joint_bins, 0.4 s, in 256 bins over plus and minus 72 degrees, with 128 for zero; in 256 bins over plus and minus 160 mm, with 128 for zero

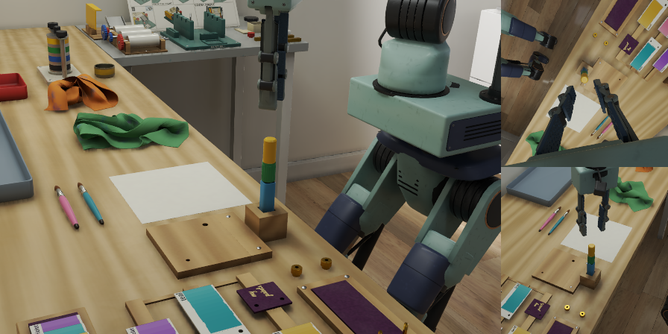R joints -27 13 -10 104 3 63 62, 448 143 238, 0 1 -100, 71 70 1, 40. Torso joints 325. Camera 963 935 520, -48 -78 -39, -86 51 4

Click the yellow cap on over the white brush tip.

128 127 128 127 128 130 128 74 128
